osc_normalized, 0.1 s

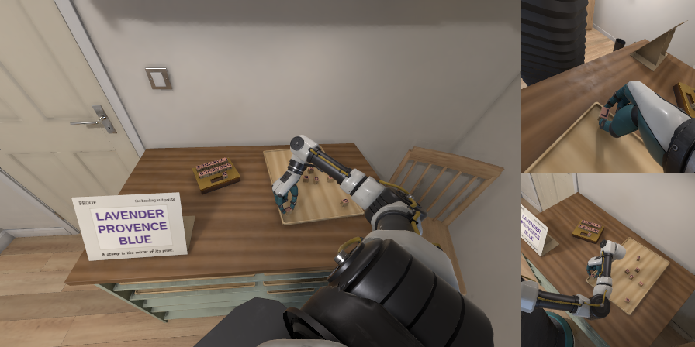R 317 -408 896, -33 7 -94, 21 98 0, 9, tips 15 29 124, 16 62 126, 7 44 67, -10 40 59, -21 40 54. Base. Head -40 42. Camera 67 -60 1470, 55 -47 -69, -64 -77 1

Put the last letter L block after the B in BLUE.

[0.041, 0.008, 0.066, -0.001, 0.001, -0.057, 1.00, 0.000, 0.000, 0.000, 0.000, 0.000, 0.000, 0.000, 0.000, 0.000, 0.000, 0.000, 0.000, 0.000, 0.000, 0.000, 0.000, 0.000, 0.000, 0.000, 0.000]
